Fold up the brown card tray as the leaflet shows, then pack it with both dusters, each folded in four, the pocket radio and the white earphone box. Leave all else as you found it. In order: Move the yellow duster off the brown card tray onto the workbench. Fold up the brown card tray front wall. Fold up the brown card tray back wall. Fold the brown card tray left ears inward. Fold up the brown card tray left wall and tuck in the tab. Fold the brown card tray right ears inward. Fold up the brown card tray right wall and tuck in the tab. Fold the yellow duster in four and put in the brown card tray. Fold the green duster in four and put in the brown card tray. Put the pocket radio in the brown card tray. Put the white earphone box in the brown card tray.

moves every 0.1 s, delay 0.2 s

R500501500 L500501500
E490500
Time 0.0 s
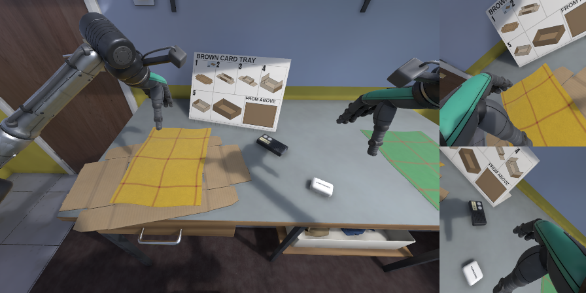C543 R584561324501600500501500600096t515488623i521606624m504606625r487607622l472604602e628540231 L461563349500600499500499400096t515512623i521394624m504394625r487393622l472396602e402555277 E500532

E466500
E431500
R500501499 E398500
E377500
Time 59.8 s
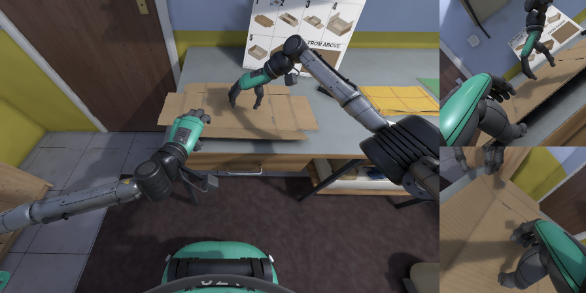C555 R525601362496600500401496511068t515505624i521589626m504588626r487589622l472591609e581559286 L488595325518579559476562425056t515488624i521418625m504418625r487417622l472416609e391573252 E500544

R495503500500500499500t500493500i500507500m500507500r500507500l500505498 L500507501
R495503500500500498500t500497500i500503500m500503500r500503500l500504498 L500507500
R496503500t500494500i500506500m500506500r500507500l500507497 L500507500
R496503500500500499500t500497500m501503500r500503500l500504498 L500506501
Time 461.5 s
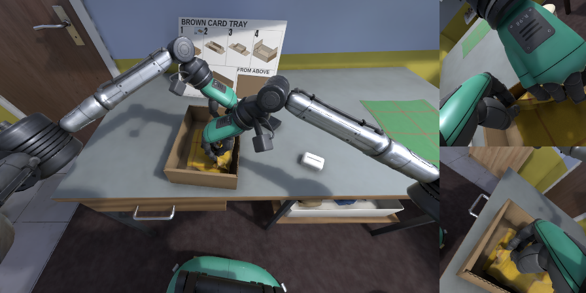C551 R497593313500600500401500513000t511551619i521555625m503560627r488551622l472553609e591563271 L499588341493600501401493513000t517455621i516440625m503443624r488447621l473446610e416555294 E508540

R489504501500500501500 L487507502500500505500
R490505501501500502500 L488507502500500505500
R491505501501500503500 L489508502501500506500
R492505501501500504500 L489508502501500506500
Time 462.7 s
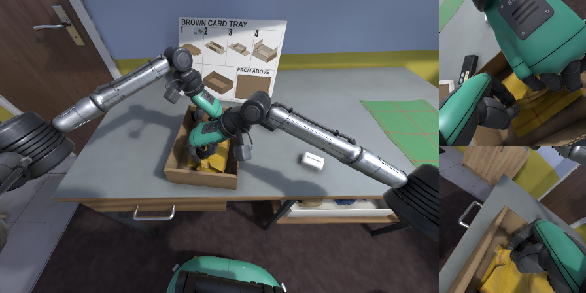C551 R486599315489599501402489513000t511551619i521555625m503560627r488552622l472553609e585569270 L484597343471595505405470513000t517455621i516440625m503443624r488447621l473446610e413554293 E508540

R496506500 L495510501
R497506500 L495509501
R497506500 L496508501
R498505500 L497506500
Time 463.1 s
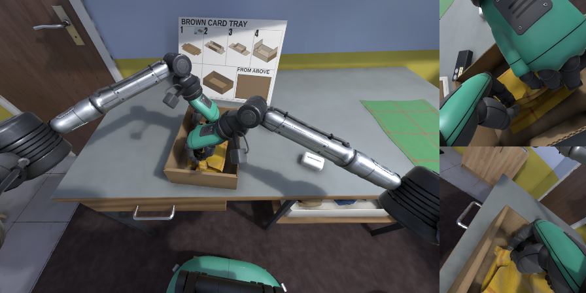C551 R484601315488599501402488513000t511551619i521555625m503560627r487553623l472553609e584569270 L482601344470595504406469513000t517455621i516440625m503443624r488447621l473446610e412554293 E508540

L499505500
hold
hold
hold
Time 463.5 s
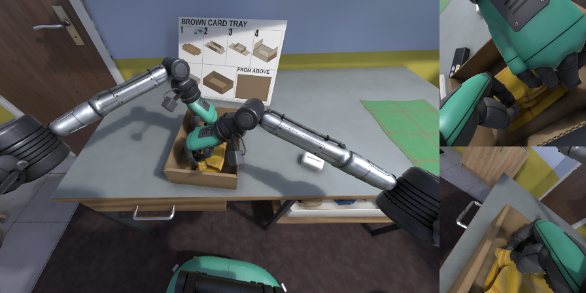C551 R484602315488599501402488513000t511551619i521555625m503560627r487553623l472553609e583570270 L481603344470595504406469513000t517455621i516440625m503443624r488447621l473446610e412555292 E508540

hold
R499501499
R498501500 L499501500
R497502500 L498501500
R495502500 L497502501
R494502500
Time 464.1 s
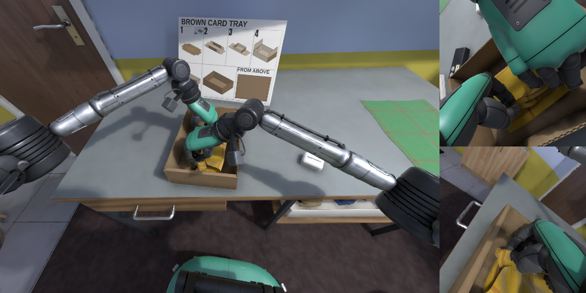C551 R483602315488599501402488513000t511551619i521555625m503560627r487553623l472553609e583570271 L481603344470595505406469513000t517455621i516440625m503443624r488447621l473446610e412555292 E508540

R494501500 L498502500
R497501500
R499501500 L499501500
hold
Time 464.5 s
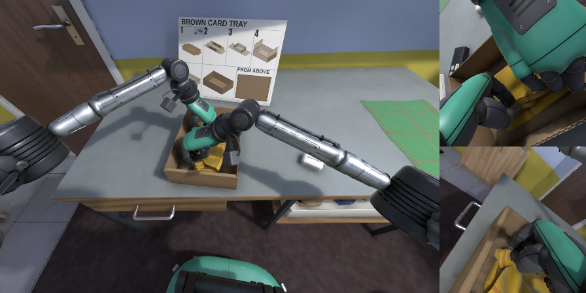C551 R481603315488599501402488513000t511551619i521555625m503560627r487553623l472553609e581570271 L480603344470595504406469513000t517455621i516440625m503443624r488447621l473446610e411555292 E508540

hold
R499501500t508521488i498483492m502487494r500499499 L499501500t502479489i504518493m501508497
Rt506507497i499491496m501492496r500502499l500503500 Lt501481491i504517494m501507497
R499501500t505490504i500501500m501497498r500506499l500505500 L499501500t500488495i503514495m501505498r500499500l500498500
Rt505484505i502504501m501498498r500506500 L499501500t497500500i502506498m501501499r500496500l500495500
Rt506481506i500504501r500505500l500506500 Lt496509503i501501500m500498501r500494500l500495499
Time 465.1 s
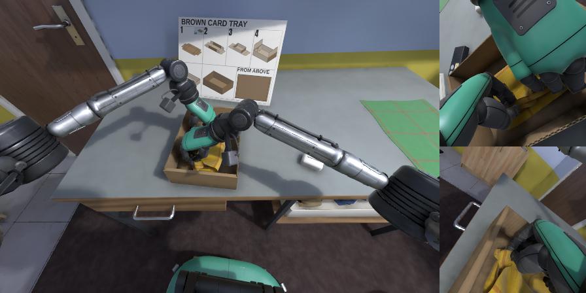C551 R481603316488599501402488513000t510551619i520555625m503561627r487554622l472555609e581570272 L480603344470595505406469513000t519455621i520440626m503443625r488447621l473446610e411555292 E508540

Rt507484504i500503501r500502500 Lt496510503i501501500l500495500
Rt502495501i500501500 Lt496509502
Rt500499499i500502499m500502500r500502500l500502500 Lt499506501i500498500m500498500r500497500l500496500
Rm500503500l500502500 Lt500503500i500498500m500498500r500497500
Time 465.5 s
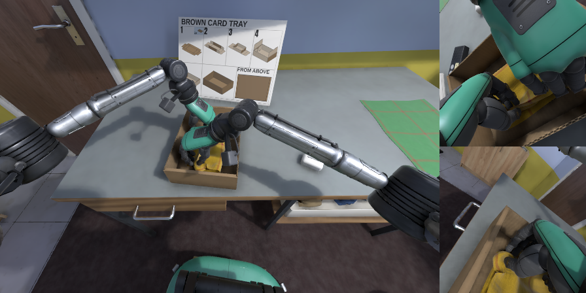C551 R481603316488599501402488513012t516532625i521559626m504558625r487559622l472561609e581570272 L479603344470595505406469513008t515464624i521442625m504441625r488442621l473440609e411555292 E508540

R499501499i500502500r500502500 L499501500i500498500
Rt499500500
Rt499498500i500503500m500502500r500503500l500503500 Lt500501500i500498500m500498500r500498500l499498500
R500500500i500502500m500502500 Lt500502500i500497500m500497500r500498500l499497500
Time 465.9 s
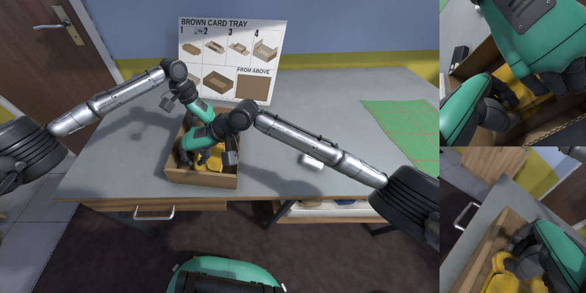C551 R480603315488599501402488513013t516533624i521561625m504561625r487561622l472563609e581570272 L479603344470595505406469513013t515468625i521440625m504439626r488439621l473437609e411555292 E508540

R501499500t500497500i500503500m500503500r500503500l500503500 L500499500l500498500
R501497500t500496500i500503500m500503500r500503500l500503500 L500498500t500504500i500496500m500496500r500496500l500497500
R501496500i500503500m500503500l500503500 L501497500t500502500i500498500m500498500r500498500
R501496500t500496500i500504500m500504500r500504500l500504500 L501496499t500504500i500496500m500496500r500495500l500496500
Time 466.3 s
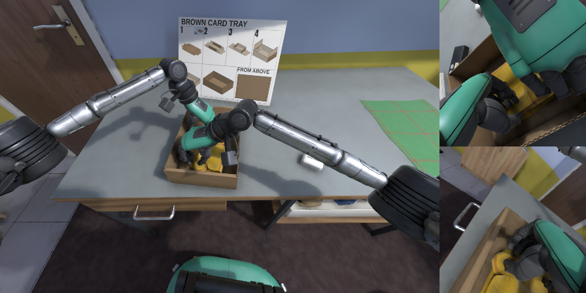C551 R481603315488599501402488513018t515530624i521564625m504564625r487564622l472566609e581570272 L479603344470595505406469513018t515470624i521437625m504437626r488437621l473434609e411555292 E508540

R502495500 L502495499t500502500i500498500m500498500r500498500l500498500
R502492499500500498500t500497500i500503500m500503500r500503500l500503500 L502492499500500497500t500504500i500497500m500496500r500496500l500496500
R502489499499500496500r500502500 L502489499499500494500t500502500m500499500r500499500l500498500
R502486499499500494500t500498500 L502486499499500492500t500502500i500498500m500498500r500498500l500498500
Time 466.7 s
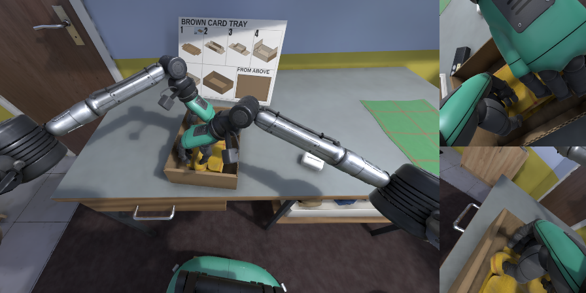C551 R481600315489599501402488513026t515526624i521568625m504568625r487568622l472570609e581569272 L480601344470595505406470513025t515473624i521433625m504433626r488432621l473431609e411554292 E508540

R502484499499500493500 L503484499499500491500
R502483499499500494500e496482511 L503482500499500490500
R502482500499500495500 L503480500498500490500
R502480500 L502479499498500491500
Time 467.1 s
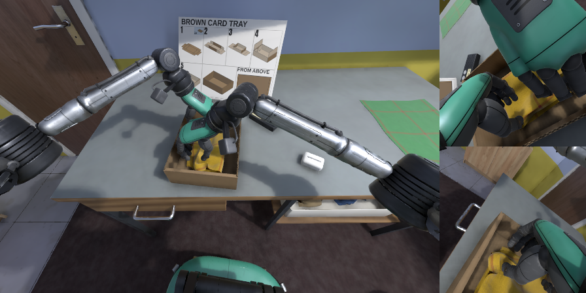C551 R482594315497600500401497514030t515524624i521569625m504569625r487570622l472572609e580563276 L481594344481598503403481513029t514475624i521431625m504431626r487430621l473429609e408554291 E508540

R501478499 L501477499499500492500
R501479499 L501478499499500493500
R501481499 L501480499499500493500
R501488500 L501487500
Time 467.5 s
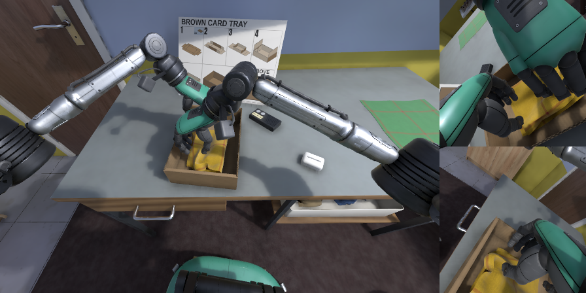C551 R483585315500600499401500514030t515524624i521569625m504569625r487570622l472572609e579558278 L482585344494600501401494513029t514475624i521431625m504431626r487430621l473429609e407553290 E508540

R500494500 L500494500500500498500
R500498500 L500498500
R500500500
hold
